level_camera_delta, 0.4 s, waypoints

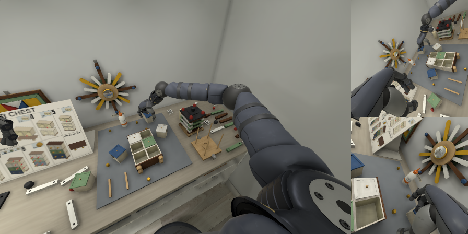R -166 460 513, -1 100 0, -94 -1 34, 47, tips 15 5 125, 15 89 125, 6 43 74, -10 40 66, -22 39 59. L -385 215 143, 0 100 0, -17 0 -99, 23, tips 15 -27 124, 24 -66 126, 7 -66 125, -10 -40 66, -21 -40 59. Base. Head -26 42. Camera 580, 0 66 75, 100 0 0

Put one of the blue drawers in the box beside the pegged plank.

R484494585501560500501t500500500i500500500m500500499r500500500l500500500 L500500500500500500499t500501500r500500500l500500500 B500500500
